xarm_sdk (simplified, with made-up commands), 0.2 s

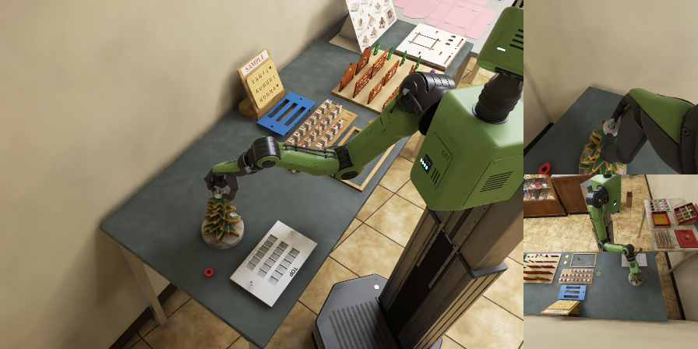R 586 -264 189, 32 28 -90, 64 -77 -1, 13, tips 17 26 106, 18 64 108, 6 44 68, -10 41 61. Base. Camera 654 496 1159, -17 -63 -76, -97 25 1
arm.set_servo_cartesian([585.9, -263.9, 188.9, -179.6, -25.2, 39.8])
arm.set_gripper_position(117)
arm.move_thumb(17.1, 25.6, 106.1)
arm.move_index(18.0, 63.9, 107.8)
arm.move_middle(6.4, 43.7, 68.2)
arm.move_ring(-9.9, 41.4, 60.7)
base.move(0.0, 0.0, 0.0)

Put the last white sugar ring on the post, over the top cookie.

arm.set_servo_cartesian([585.7, -263.8, 178.8, -179.7, -25.2, 40.3])
arm.set_gripper_position(102)
arm.move_thumb(17.0, 26.5, 105.6)
arm.move_index(18.4, 61.6, 106.9)
arm.move_middle(6.4, 43.7, 68.1)
base.move(-0.1, 0.0, 0.0)
